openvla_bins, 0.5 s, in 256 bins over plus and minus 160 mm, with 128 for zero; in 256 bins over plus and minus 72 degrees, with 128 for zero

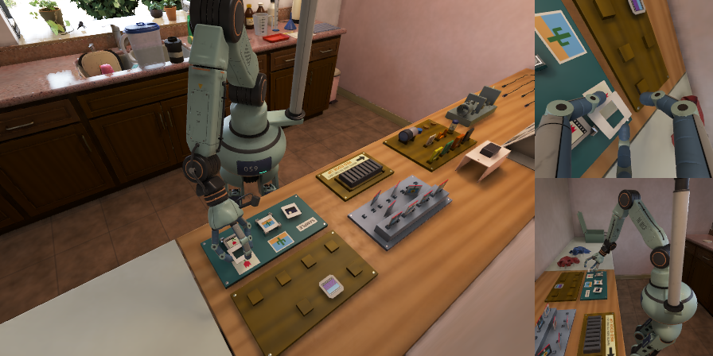R -69 198 712, 39 91 15, -45 33 -83, 56, tips 0 -37 147, 30 17 146, -32 19 147. Base. Camera 694, 1 -73 -68

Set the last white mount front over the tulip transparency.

111 111 163 128 132 131 94 128 128 128 128 128 128 128 128 128 128 128 128
